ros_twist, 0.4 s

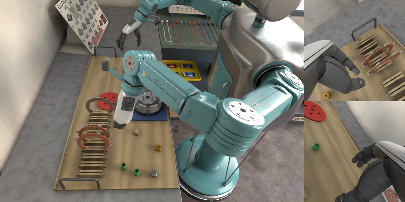R 535 -270 971, 0 0 -100, 91 42 0, 79, tips 15 0 124, 24 94 125, 6 94 125. L 565 243 1013, 27 -39 -88, -2 -92 40, 4, tips 15 -33 125, 15 -61 126, 7 -43 74. Base. Camera 508 676 1552, -8 -69 -72, -100 4 8

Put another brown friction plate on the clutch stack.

right_twist: {linear: {x: 0.000, y: 0.000, z: 0.000}, angular: {x: 0.00, y: 0.00, z: 0.00}}
right_gripper: {position: 0.079}
right_thumb: {thumb_x: 0.000, thumb_y: 0.000, thumb_z: 0.000}
right_index: {index_x: 0.000, index_y: 0.000, index_z: 0.000}
right_middle: {middle_x: 0.000, middle_y: 0.000, middle_z: 0.000}
left_twist: {linear: {x: 0.066, y: 0.054, z: -0.002}, angular: {x: 0.66, y: -0.15, z: 0.09}}
left_gripper: {position: 0.004}
left_thumb: {thumb_x: 0.000, thumb_y: 0.000, thumb_z: 0.000}
left_index: {index_x: 0.000, index_y: 0.000, index_z: 0.000}
left_middle: {middle_x: 0.000, middle_y: 0.000, middle_z: 0.000}
cmd_vel: {linear: {x: 0.000, y: 0.000}, angular: {z: 0.000}}
